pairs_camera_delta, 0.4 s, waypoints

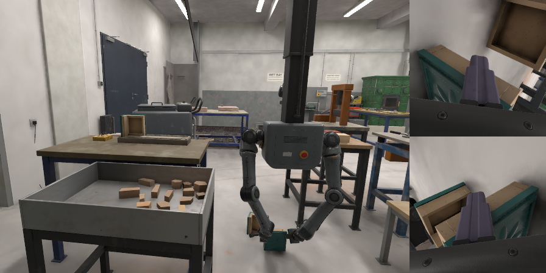R 611 740 1691, -10 47 88, 6 88 -46, 0. L 426 737 1697, 14 47 87, 12 -88 46, 0. Base. Camera 1141, 1 -98 -18

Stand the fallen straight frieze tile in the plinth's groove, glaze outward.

R: position x=-7 y=-2 z=+0 rotation rx=+0.1 ry=-0.4 rz=+0.6 grip=+1 | L: position x=+4 y=-2 z=+0 rotation rx=+0.1 ry=+0.3 rz=-0.6 | base forward=+0 left=-11 turn_left=+0.7
